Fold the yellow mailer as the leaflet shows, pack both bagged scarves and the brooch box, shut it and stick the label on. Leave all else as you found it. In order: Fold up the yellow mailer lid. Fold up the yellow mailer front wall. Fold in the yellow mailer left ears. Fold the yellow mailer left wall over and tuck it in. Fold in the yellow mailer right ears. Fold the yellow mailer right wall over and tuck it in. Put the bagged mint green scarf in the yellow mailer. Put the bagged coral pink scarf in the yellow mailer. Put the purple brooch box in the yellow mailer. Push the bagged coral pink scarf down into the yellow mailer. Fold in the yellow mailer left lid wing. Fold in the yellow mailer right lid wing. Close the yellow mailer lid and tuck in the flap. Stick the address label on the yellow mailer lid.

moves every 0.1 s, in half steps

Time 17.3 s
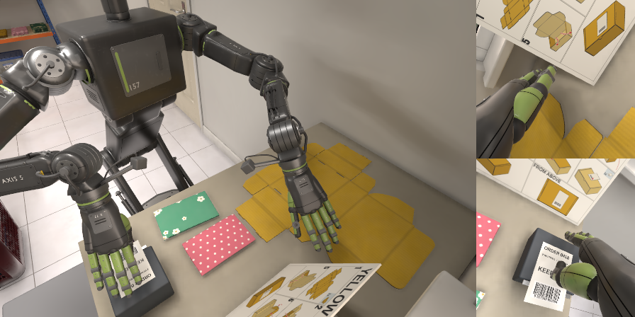C542 R437635329494598520541521411058t520572605i526638604m504653602r482645597l461625583e352592338 L542637351521596519465490593030t555396574i527356597m504346602r482355598l461379588e521582441

Ri500504495 Ll499498497 B504506515
B504505513
Rt499499502i500504495 B503505511
Rt499499501 B502504510
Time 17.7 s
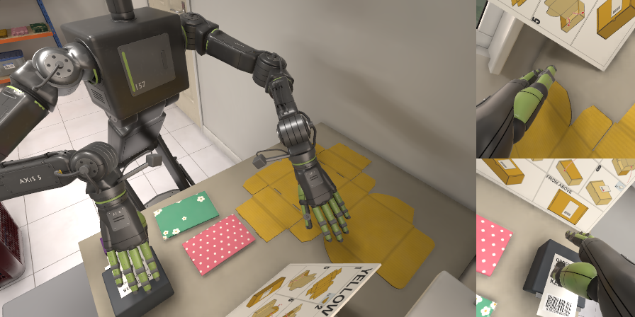C542 R445636331494598520545521413060t519571608i526639602m504653602r482645597l461625583e360592336 L549638357520596519461490591030t555396574i527356597m504346602r482355598l460379588e524582446

Ri501504495 B502503508
Ll500498497 B502502506
Rt501501499i501504495 B501502504
Ri500504495 B501501503
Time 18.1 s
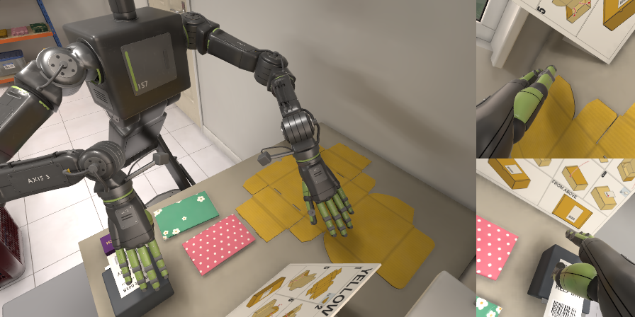C542 R448636332493598520546521414060t519571608i527640601m504653602r482645597l461625583e363592335 L551638360520596520459490591030t555396574i527356597m504346602r482355598l461380588e525582449

Ri500504495 B502504509
Rt501501499i500504495 B506509523
B510516539
Ri501504495 B513522552
